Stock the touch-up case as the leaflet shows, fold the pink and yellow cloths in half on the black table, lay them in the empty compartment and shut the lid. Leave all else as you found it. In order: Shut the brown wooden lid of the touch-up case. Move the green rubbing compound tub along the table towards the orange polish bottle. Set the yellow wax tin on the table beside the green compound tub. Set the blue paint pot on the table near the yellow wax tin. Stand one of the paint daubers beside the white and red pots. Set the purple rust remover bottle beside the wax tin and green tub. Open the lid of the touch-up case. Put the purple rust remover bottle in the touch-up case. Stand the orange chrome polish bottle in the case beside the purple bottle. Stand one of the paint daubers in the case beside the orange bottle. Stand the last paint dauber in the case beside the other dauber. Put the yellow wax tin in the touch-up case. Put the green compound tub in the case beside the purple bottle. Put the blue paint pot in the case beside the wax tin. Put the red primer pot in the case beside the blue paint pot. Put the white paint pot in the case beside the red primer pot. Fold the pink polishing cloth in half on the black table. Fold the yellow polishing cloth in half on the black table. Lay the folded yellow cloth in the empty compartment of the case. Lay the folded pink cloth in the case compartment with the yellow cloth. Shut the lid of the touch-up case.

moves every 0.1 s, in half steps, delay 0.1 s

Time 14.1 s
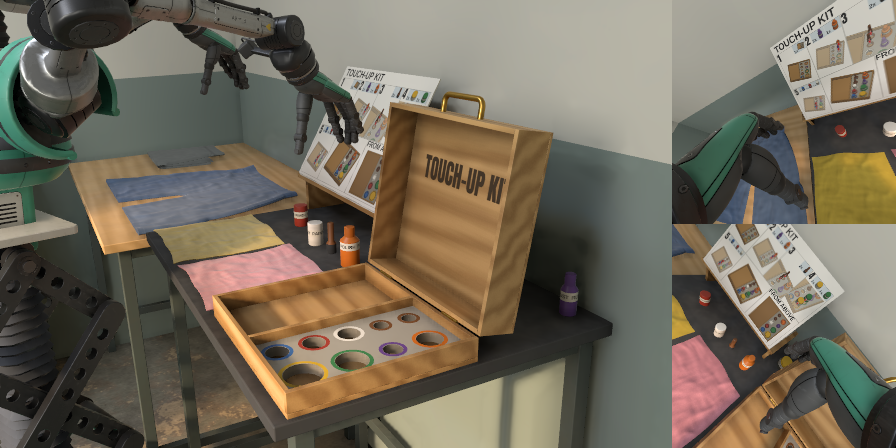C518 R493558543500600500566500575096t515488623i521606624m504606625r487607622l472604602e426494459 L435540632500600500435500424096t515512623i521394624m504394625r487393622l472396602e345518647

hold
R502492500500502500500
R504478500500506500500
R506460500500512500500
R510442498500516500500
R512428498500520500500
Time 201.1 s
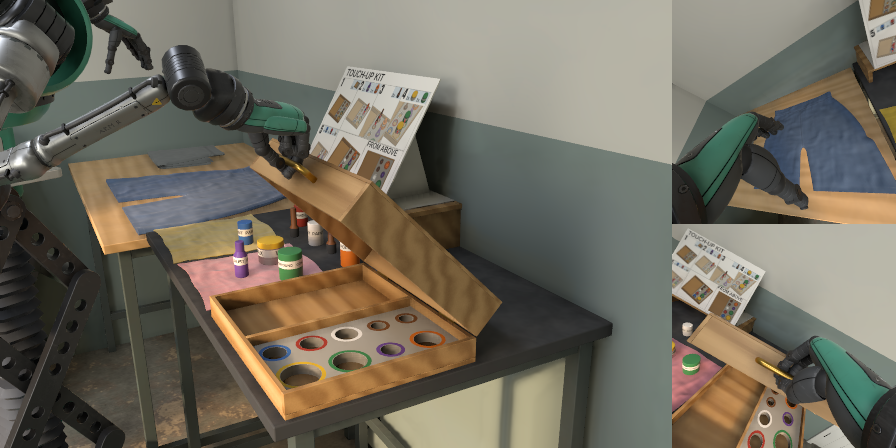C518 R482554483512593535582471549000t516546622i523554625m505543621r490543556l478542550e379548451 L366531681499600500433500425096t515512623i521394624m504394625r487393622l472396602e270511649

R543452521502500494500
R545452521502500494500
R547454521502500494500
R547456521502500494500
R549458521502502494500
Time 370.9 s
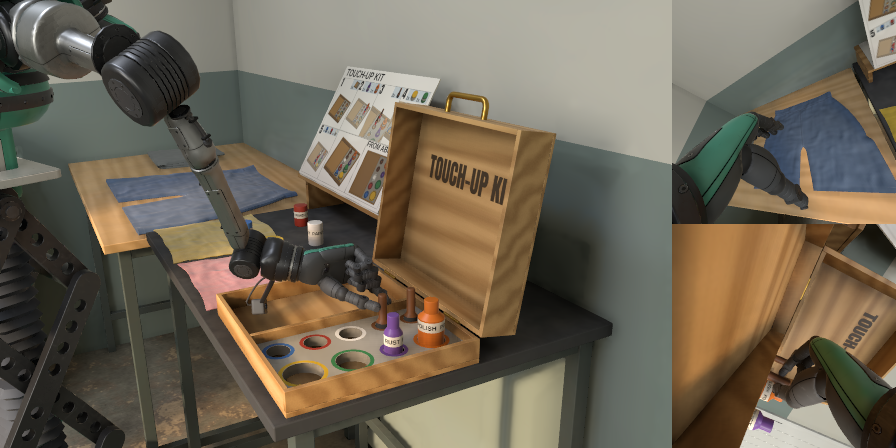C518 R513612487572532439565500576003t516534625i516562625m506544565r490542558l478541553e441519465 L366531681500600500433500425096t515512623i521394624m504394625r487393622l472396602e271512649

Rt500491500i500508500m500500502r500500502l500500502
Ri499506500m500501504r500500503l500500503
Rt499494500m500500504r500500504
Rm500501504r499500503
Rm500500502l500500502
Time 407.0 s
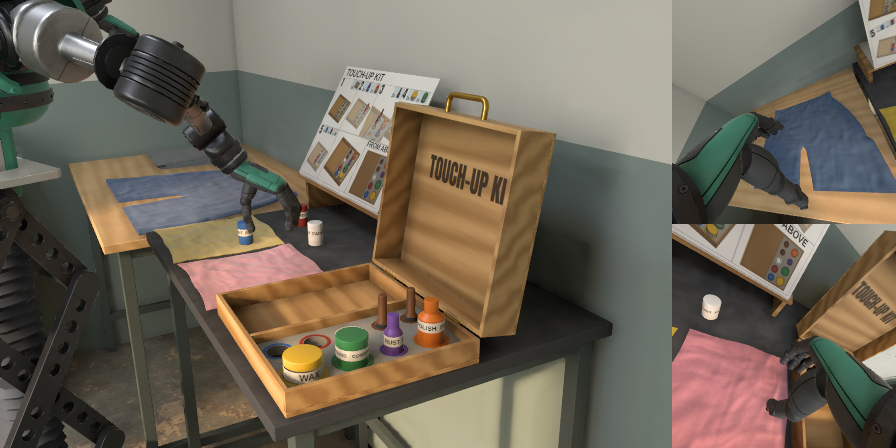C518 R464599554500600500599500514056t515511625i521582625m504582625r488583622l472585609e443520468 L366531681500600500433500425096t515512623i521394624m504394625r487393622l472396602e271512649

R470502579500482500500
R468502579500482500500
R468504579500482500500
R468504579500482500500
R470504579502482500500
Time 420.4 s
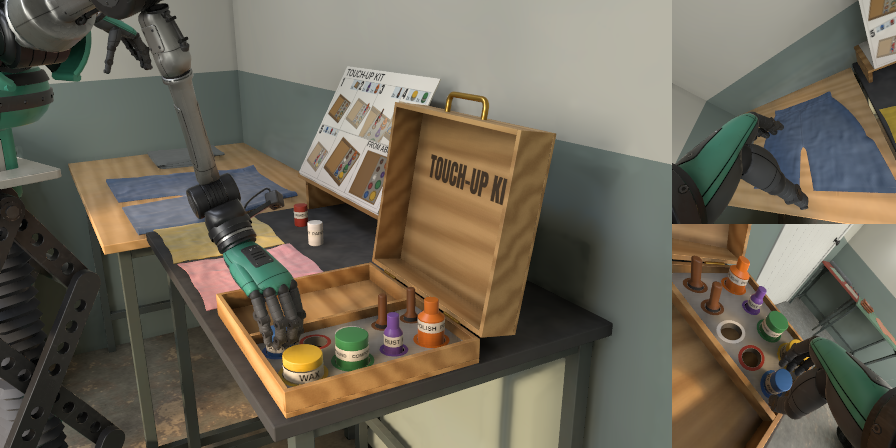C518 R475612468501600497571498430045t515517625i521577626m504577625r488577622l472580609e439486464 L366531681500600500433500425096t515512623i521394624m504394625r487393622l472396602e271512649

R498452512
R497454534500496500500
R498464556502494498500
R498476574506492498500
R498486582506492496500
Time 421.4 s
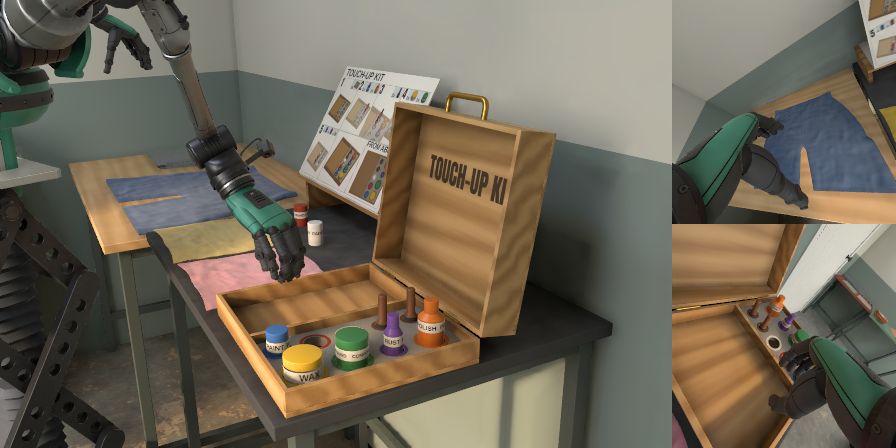C518 R474599499504600504578499438045t515517625i521577626m504577625r488577622l472580609e438482464 L366531681500600500433500425096t515512623i521394624m504394625r487393622l472396602e271512649

R495492586506490496500
R497494586504492498500
R498498584504494498500
R498500584504496498500
R496502584504496498500
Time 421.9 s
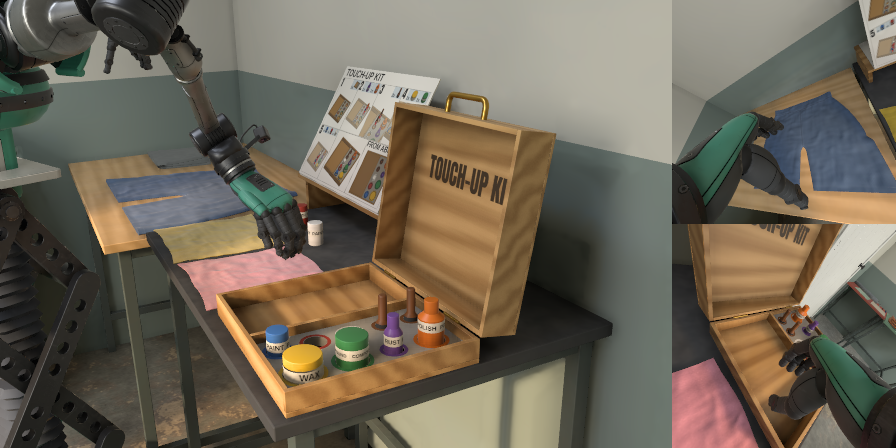C518 R473598521506600508583500444045t515517625i521577626m504577625r488577622l472580609e441497464 L366531681500600500433500425096t515512623i521394624m504394625r487393622l472396602e271512649

R495502586504494498500
R495502586504494498500
R495502586504496498500
R496502584504496498500
R495502586504494498500
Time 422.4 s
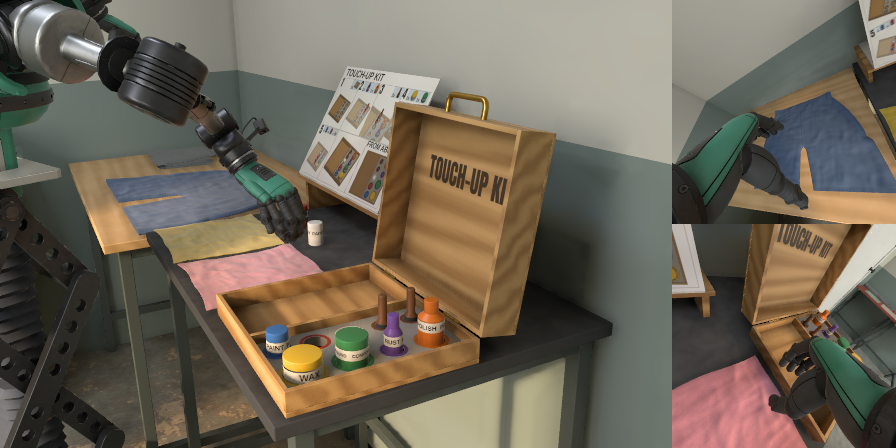C518 R472598543507599511585500447045t515517625i521577626m504577625r488577622l472580609e444521470 L366531681500600500433500425096t515512623i521394624m504394625r487393622l472396602e271512649

R495502586504494498500
R495502586504496496500
R496502584502496496500
R496502584502494498500
R497502586504494498500
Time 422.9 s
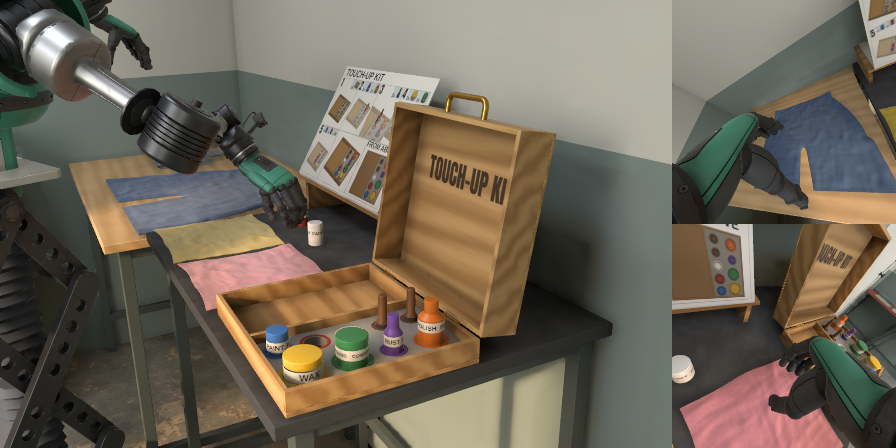C518 R471599566508599514587500451045t515517625i521577626m504577625r488577622l472580609e443541485 L366531681500600500433500425096t515512623i521394624m504394625r487393622l472396602e271512649

R495502586504494498500
R495502586504496498500
R496502584504496498500
R496500584504496498500
R496502584504494498500e494510572
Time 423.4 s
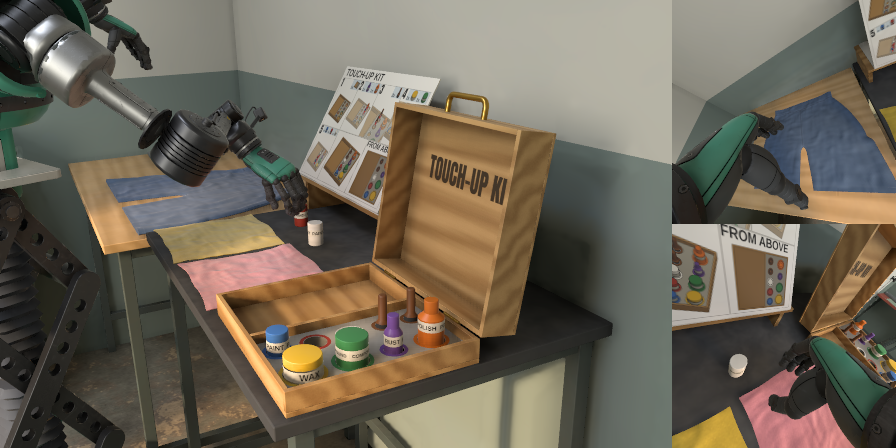C518 R470600588508598517589500455045t515517625i521577626m504577625r488577622l472580609e442550504 L366531681500600500433500425096t515512623i521394624m504394625r487393622l472396602e271512649

R495502586504494498500e492504574
R495502586504494498500e488502574
R495500586504496498500e484500574
R498504584504496498500
R498506584504494498500
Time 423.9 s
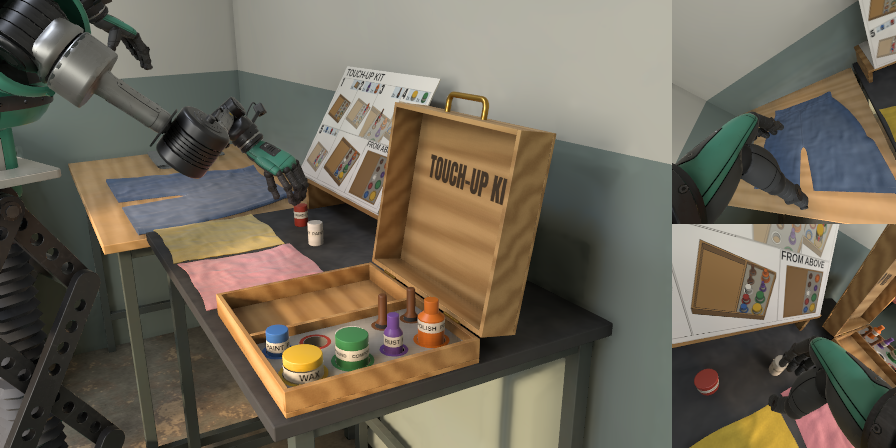C518 R469600611509598520591500459045t515517625i521577626m504577625r488577622l472580609e439551524 L366531681500600500433500425096t515512623i521394624m504394625r487393622l472396602e271511649

R502514580504494498500
R508520576504496498500
R512526564
R512528554502498498500
R511524538
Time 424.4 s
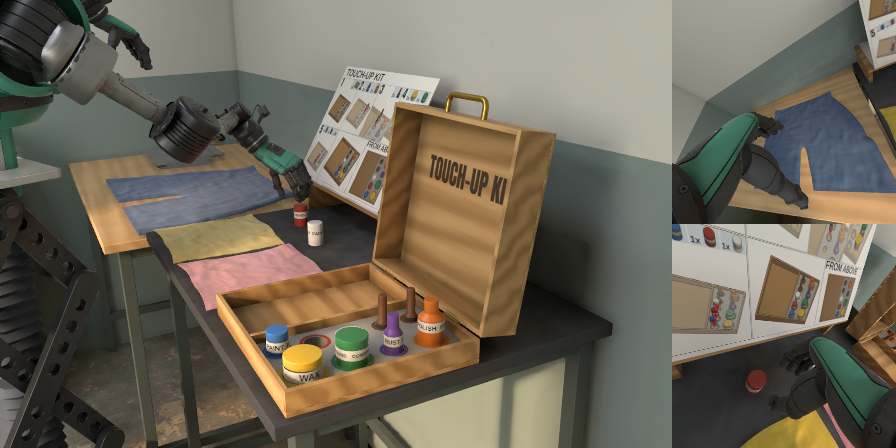C518 R471605630509597522593500462045t515517625i521577626m504577625r488577622l472580609e432549543 L366531681500600500433500425096t515512623i521394624m504394625r487393622l472396602e271512649

R507516522502498498500
R504508508
hold
hold
hold
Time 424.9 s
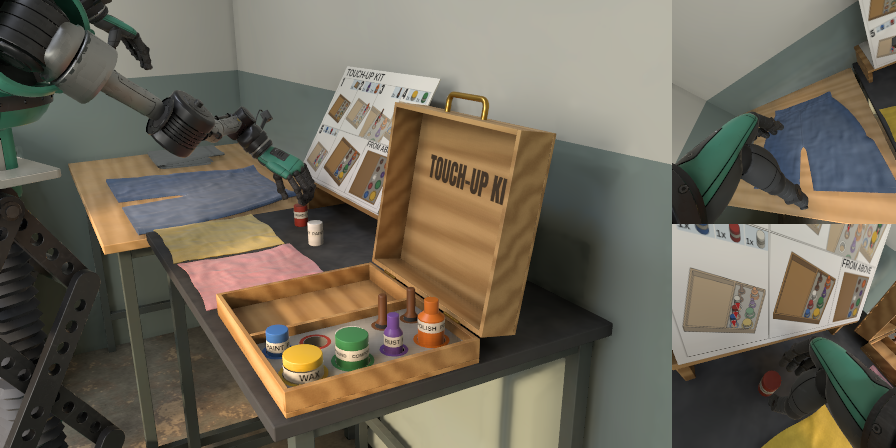C518 R472608635510597523593499464045t515517625i521577626m504577625r488577622l472580609e429548549 L366531681500600500433500425096t515512623i521394624m504394625r487393622l472396602e271512649

R502502502t500498500i500501499m500502500r500502500l501501500
R504504504
R506508506m500501500l500501500
R506510506502500502500
R506514506
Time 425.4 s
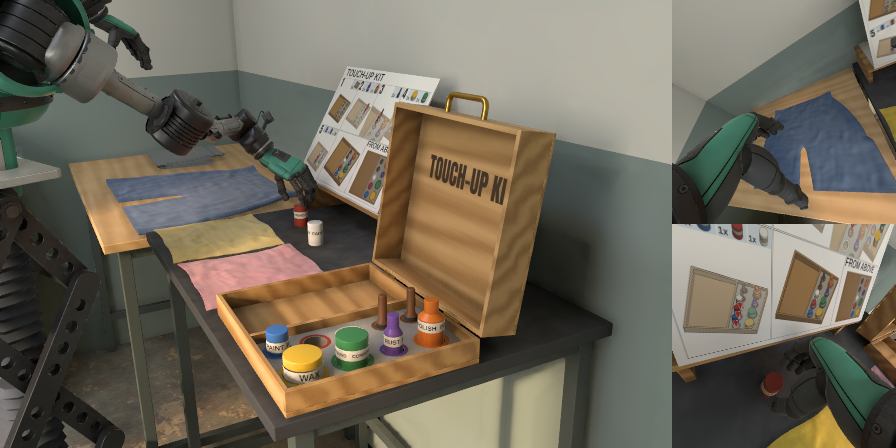C518 R473609635510597524593499463048t515515625i521578625m504578625r488579622l473581609e428547550 L366531681500600500433500425096t515512623i521394624m504394625r487393622l472396602e271512649

R506516506
R504518504
R502516504
R500516502
R502514500
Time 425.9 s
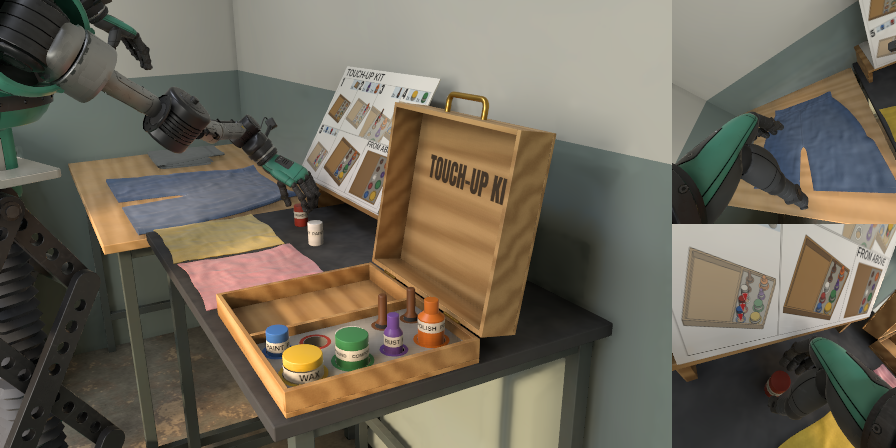C518 R474614637509597524593501464048t515515625i521578625m504578625r488579622l472581609e426546553 L366531681500600500433500425096t515512623i521394624m504394625r487393622l472396602e271512649

R502510500
R500506502
hold
hold
hold
R500500498
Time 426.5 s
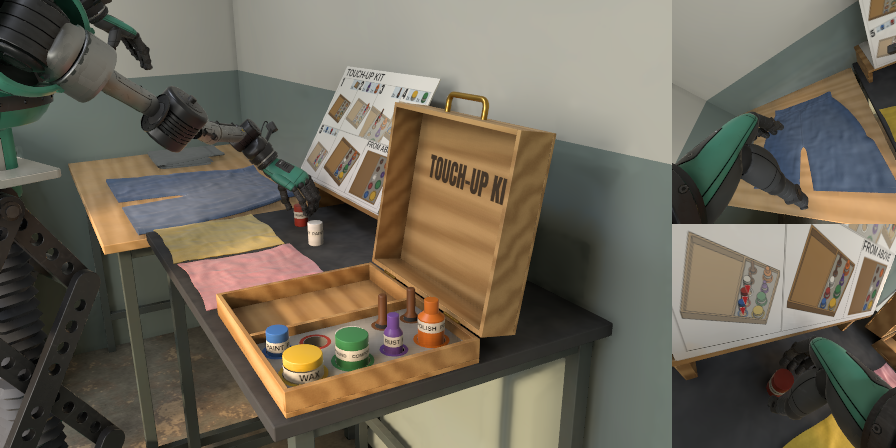C518 R474616637509597524593500464048t515515625i521578625m504578625r488579622l472581609e424546555 L366531681500600500433500425096t515512623i521394624m504394625r487393622l472396602e271512649

Rt500504500i500498500m500497500r500497500l500498500
Rt500509500i500492500m500492500r500492500l500492500
Rt500512500i500489500m500488500r500488500l500488500
Rt500502500i500500501m500499500r500495500l500495500
Rt501507499i499498500m500499500r500495500l500495500
Rt501513497i499495499m500498499
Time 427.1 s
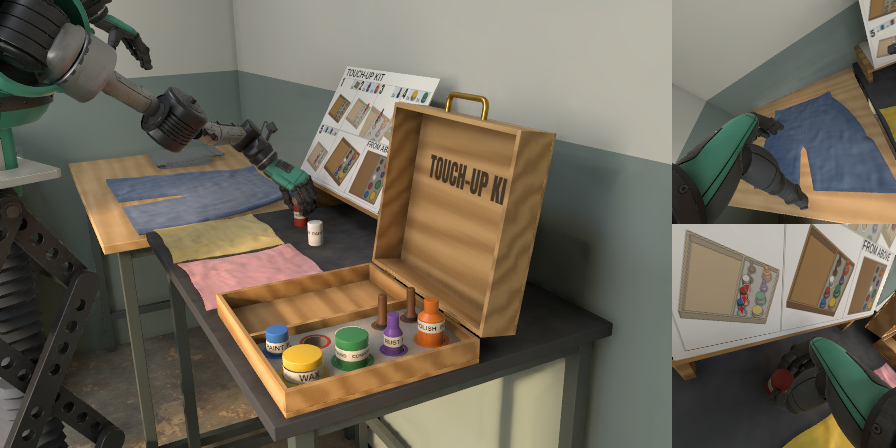C518 R474616637509597524593500463031t515524625i521570625m504570626r488569622l472571609e424546555 L366531681500600500433500425096t515512623i521394624m504394625r487393622l472396602e271512649

Rt502518495i500490497m500494498
Rt501515496i500491498m500494498r500498500l501498500
Ri500491498m500493498r500498500
hold
Rl500499500
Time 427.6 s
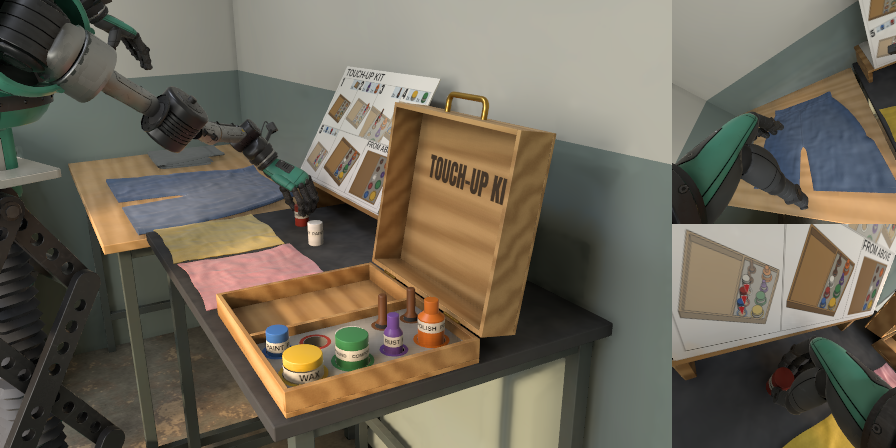C518 R474616637509597524593500463027t515528624i521570625m504570625r488565622l473567609e424546555 L366531681500600500433500425096t515512623i521394624m504394625r487393622l472396602e271512649

hold
hold
R496490496
R492478492
R486466484
R483460475e531510459
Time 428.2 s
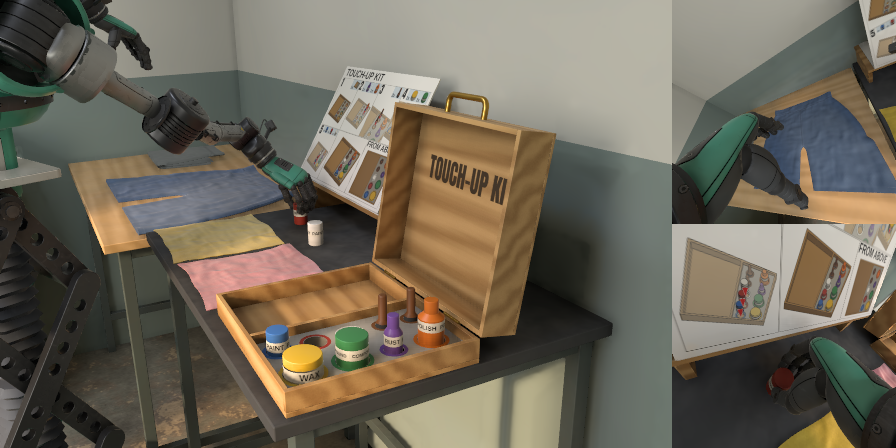C518 R473614636509597524593500463027t515528624i521569625m504570625r488564622l473566609e426547553 L366531681500600500433500425096t515512623i521394624m504394625r487393622l472396602e271512649

R483460463
R483468449
R486478436
R488486428
R490490424
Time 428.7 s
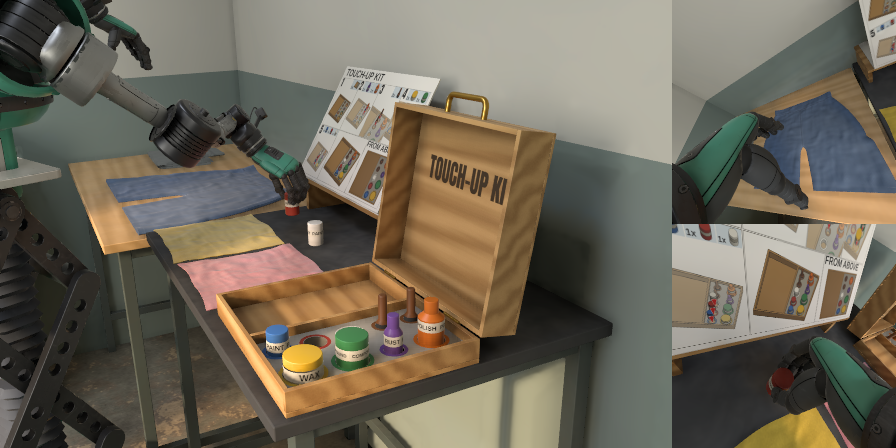C518 R469605626509597525593500463027t515528624i521569625m504570625r488564622l473566609e433551538 L366531681500600500433500425096t515512623i521394624m504394625r487393622l472396602e271512649

R490492424e522506425
R490494426e520502427
R490494426e518498429
R492494426
R494494426500502500500
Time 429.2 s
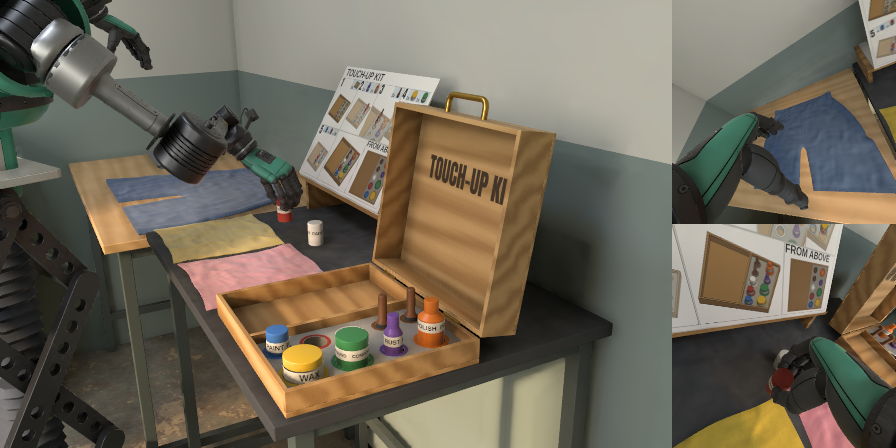C518 R466603607509597524593501463027t515528624i521569625m504570625r488564622l473566609e439553519 L366531681500600500433500425096t515512623i521394624m504394625r487393622l472396602e271512649

R496496426
R498496426500504500500
R502496426500506500500
R506498426498508500500
R506498426498508500500e508472438
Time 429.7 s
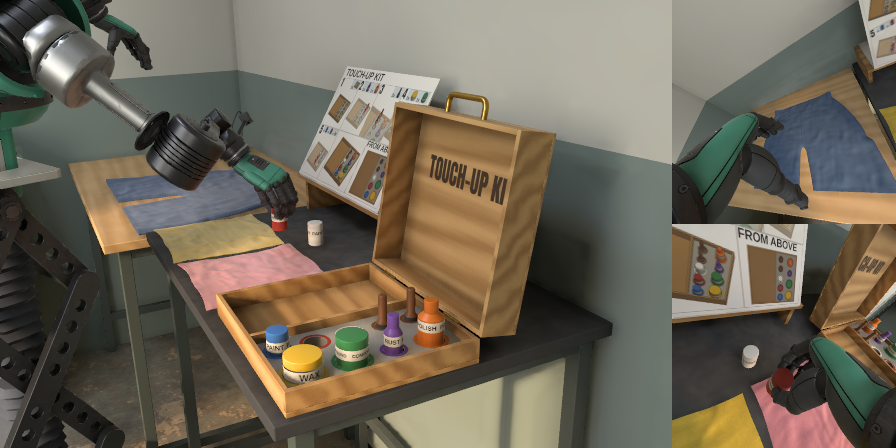C518 R466602587510596525592501461027t515528624i521569625m504570625r488564622l473566609e441550500 L366531681500600500433500425096t515512623i521394624m504394625r487393622l472396602e271512649

R506498426500508500500e508466438
R506498426500506500500e506462438
R506498426500506500500e504460440
R506496426500508500500e504454442
R506496426498508500500
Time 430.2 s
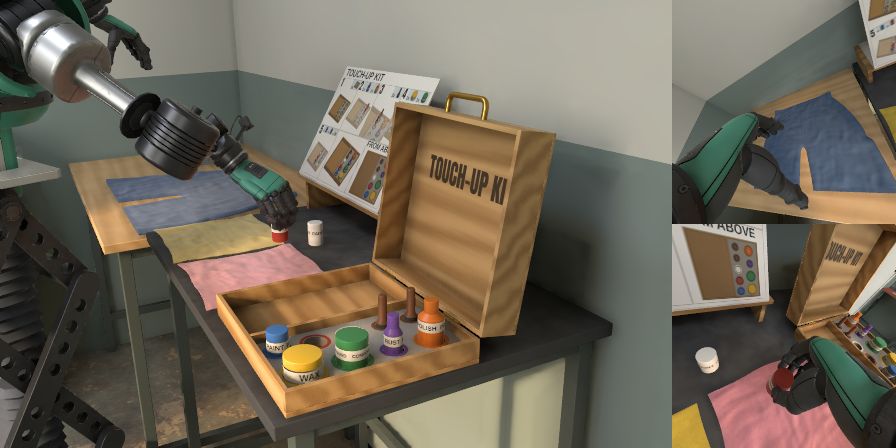C518 R467602568512596524589500455027t515528624i521569625m504570625r488564622l473566609e442542484 L366531681500600500433500425096t515512623i521394624m504394625r487393622l472396602e271512649

R506496426498506500500
R504498428500506500500
R506498426500508500500
R506498426500508502500t500514496
R506496426500508500500
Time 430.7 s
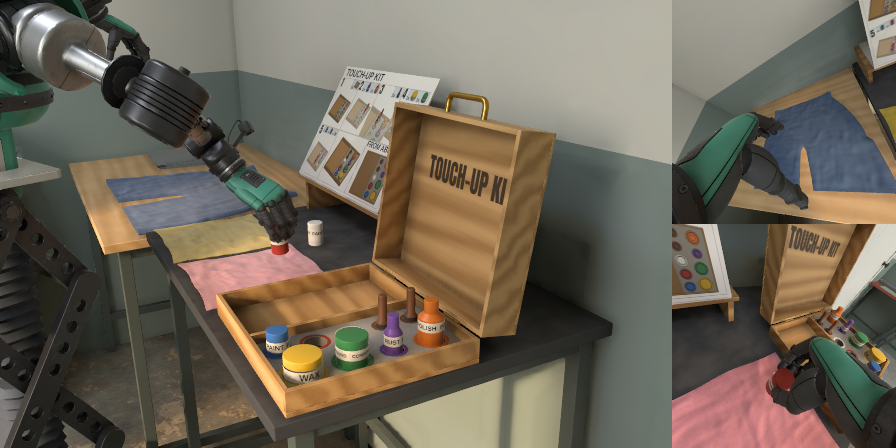C518 R469601549513596523586500449026t515528624i522569625m503570625r488564622l473566609e443527471 L366531681500600500433500425096t515512623i521394624m504394625r487393622l472396602e271512649

R506498426500508500500
R510498426498510500500
R512498428498512502500
R514498428500516500500
R514500428500520500500
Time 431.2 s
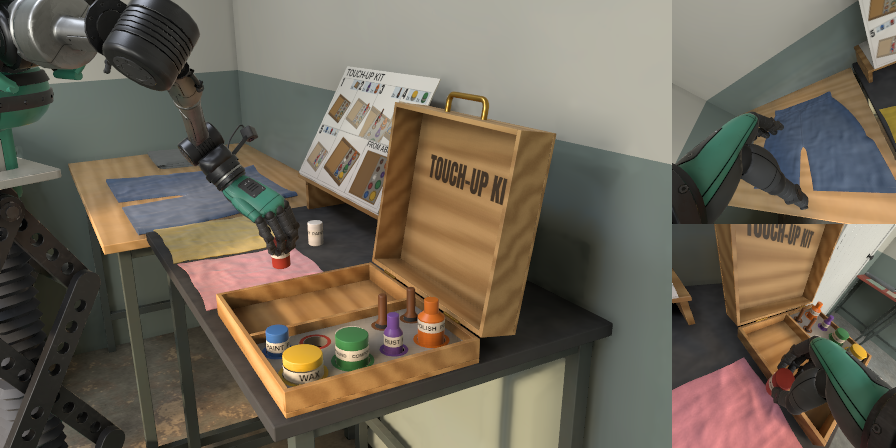C518 R471601530515597522582500442026t515528624i522569625m503570625r488564622l473566609e443506465 L366531681500600500433500425096t515512623i521394624m504394625r487393622l472396602e271512649

R518500429500520500500
R518500429498520500500
R518498427498520500500
R518498429500522500500
R518498429500522500500
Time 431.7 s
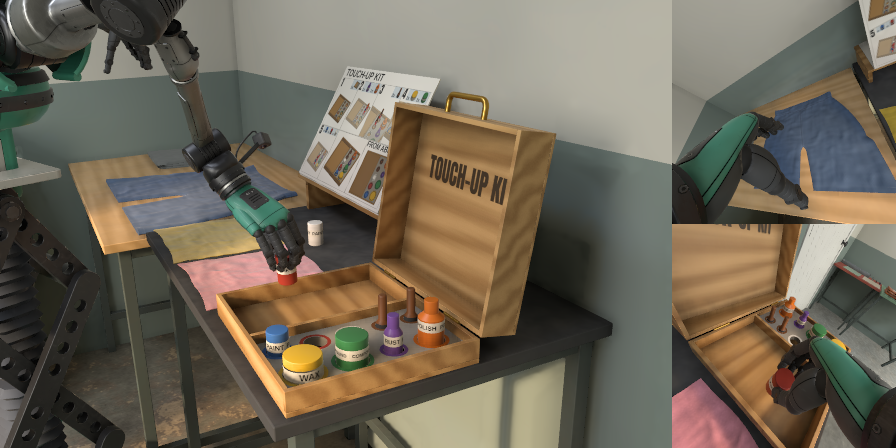C518 R475601511519596518570500429026t515528624i522569625m503570625r488564622l473566609e441492465 L366531681500600500433500425096t515512623i521394624m504394625r487393622l472396602e271512649

R520500429500520500500
R520500429498520500500
R522500431498518500500
R524500431500516500500
R526502431500514500500
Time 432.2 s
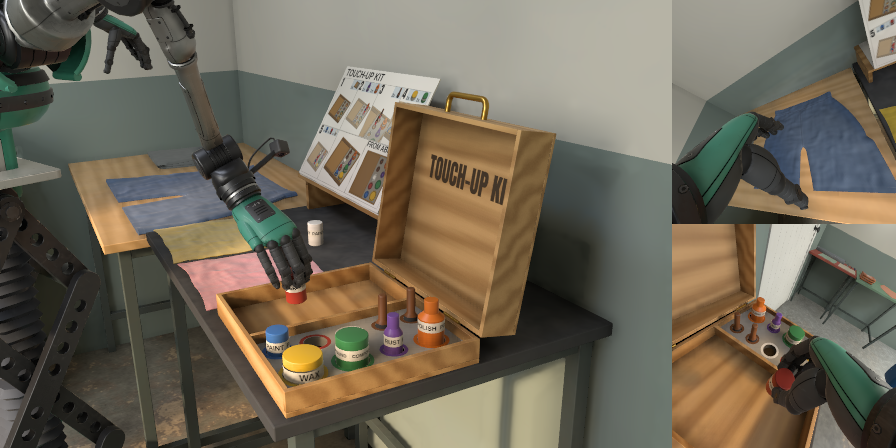C518 R481601493522597515556500417026t515528624i522569625m503570625r488564622l473566609e439484465 L366531681500600500433500425096t515512623i521394624m504394625r487393622l472396602e271512649

R526506429500512500500
R528510431500512500500
R519516451
R511520474498506500500
R502522490
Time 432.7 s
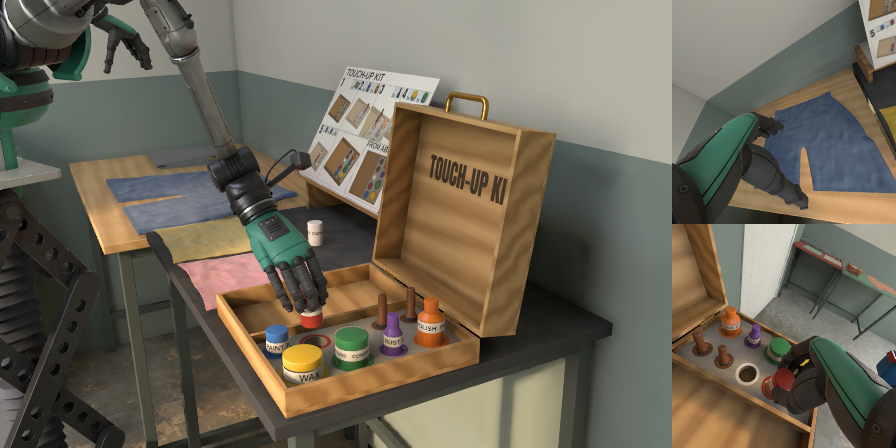C518 R487603476523596513547500412026t515528624i522569625m503570625r488564622l473566609e438482465 L366531681500600500433500425096t515512623i521394624m504394625r487393622l472396602e271512649

R500518498
R500512500500500500500
hold
Ri498492498m502493498
hold
